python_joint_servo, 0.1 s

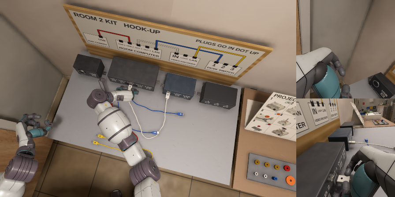R joints 45 1 -35 66 -31 -105 147, 792 -152 34, 55 -25 -79, -39 -92 2, 6, tips 25 38 133, 28 73 136, 9 56 79. L joints 23 46 -24 137 5 -87 115, 601 237 279, 60 -40 -69, -55 -84 0, 14, tips 24 -34 134, 26 -82 136, 9 -55 93. Torso joints 556. Base. Camera 395 -221 1160, 28 -3 -96, -10 -100 0
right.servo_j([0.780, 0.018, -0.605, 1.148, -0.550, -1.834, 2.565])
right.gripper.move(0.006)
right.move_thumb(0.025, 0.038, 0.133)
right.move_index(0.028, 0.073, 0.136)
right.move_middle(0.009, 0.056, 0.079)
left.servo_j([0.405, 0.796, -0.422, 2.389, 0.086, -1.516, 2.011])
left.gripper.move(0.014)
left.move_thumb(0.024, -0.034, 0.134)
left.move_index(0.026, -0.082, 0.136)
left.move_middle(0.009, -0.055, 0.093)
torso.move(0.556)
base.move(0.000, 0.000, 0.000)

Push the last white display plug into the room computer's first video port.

right.servo_j([0.785, 0.017, -0.603, 1.138, -0.549, -1.827, 2.566])
right.gripper.move(0.000)
right.move_thumb(0.030, 0.063, 0.120)
right.move_index(0.032, 0.049, 0.120)
left.servo_j([0.405, 0.795, -0.424, 2.387, 0.086, -1.515, 2.010])
left.gripper.move(0.013)
left.move_thumb(0.024, -0.033, 0.133)
left.move_index(0.026, -0.082, 0.135)
